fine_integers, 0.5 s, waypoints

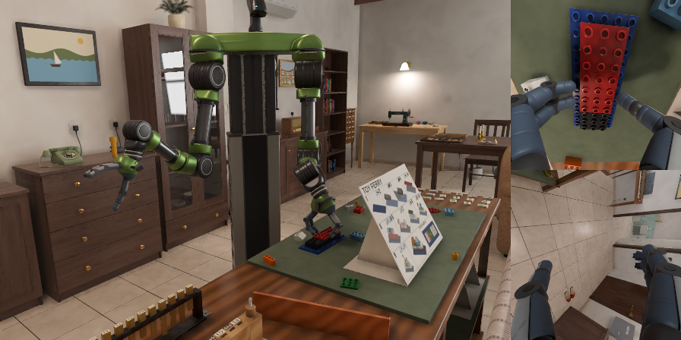R 467 -593 1056, 61 -60 -52, 36 -38 85, 126, tips 0 -75 146, 12 74 147, -12 74 147. L 494 141 842, 1 0 -100, 80 60 1, 53, tips 0 36 133, 12 -34 134, -12 -34 134. Base. Camera 1687 -310 1350, -96 17 -20, 18 98 -3
46702,-59294,105557,19973,8234,4763,12610,0,-7487,14558,1151,7368,14672,-1152,7367,14672,49409,14069,84200,13957,28008,104,5268,0,3564,13278,1151,-3418,13388,-1152,-3411,13364,0,0,0

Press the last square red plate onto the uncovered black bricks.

46718,-59292,105522,19968,8229,4769,12610,0,-7483,14560,1152,7360,14675,-1151,7360,14675,47534,20656,87489,10942,29594,-621,5276,0,3546,13282,1152,-3407,13398,-1152,-3401,13374,6,6,0
